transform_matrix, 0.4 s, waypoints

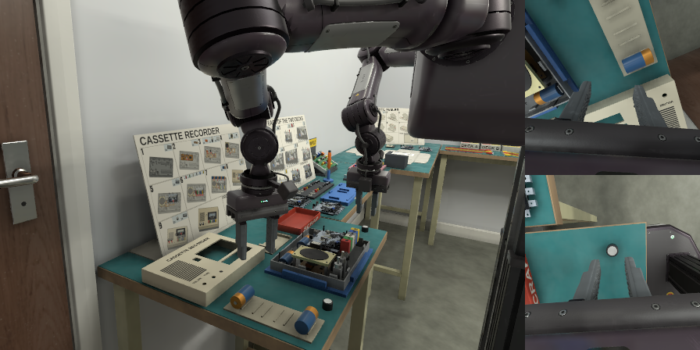R 250 -237 851, -1 -17 -98, -100 1 0, 30. L 368 205 877, 0 0 -100, 51 86 0, 53. Base. Camera 63 758 1183, 46 -86 -24, -88 -48 3
right matrix: -0.006 -1.000 -0.005 0.250 -0.985 0.007 -0.175 -0.237 0.175 0.004 -0.985 0.851; gripper: 0.030
left matrix: -0.858 0.513 0.004 0.368 0.513 0.858 -0.004 0.205 -0.005 -0.002 -1.000 0.877; gripper: 0.053
base: 0.000 0.000 0.000

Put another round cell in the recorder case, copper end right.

right matrix: -0.006 -1.000 -0.005 0.250 -0.983 0.007 -0.183 -0.237 0.183 0.004 -0.983 0.851
left matrix: -0.999 0.035 0.001 0.371 0.035 0.999 0.000 0.250 -0.001 0.000 -1.000 0.873
